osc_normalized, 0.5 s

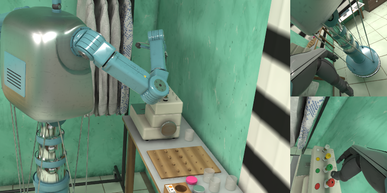R 482 -190 1070, 1 1 -100, 92 38 1, 18, tips 14 24 124, 15 70 126, 6 43 74. L 127 261 829, 0 9 -100, 8 99 9, 96, tips 15 12 123, 21 -106 124, 4 -106 125. Base. Camera -889 -1500 1752, 64 65 -40, 73 -68 6

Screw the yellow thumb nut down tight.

[-0.327, -0.443, 0.090, -0.008, 0.006, -0.406, 0.62, 0.000, 0.000, 0.000, 0.000, 0.000, 0.000, 0.000, 0.000, 0.000, 0.000, 0.000, 0.000, 0.000, 0.000, 0.000, -1.00, 0.000, 0.000, 0.000, 0.000, 0.000, 0.000, 0.000, 0.000, 0.000, 0.000, 0.000, 0.000]
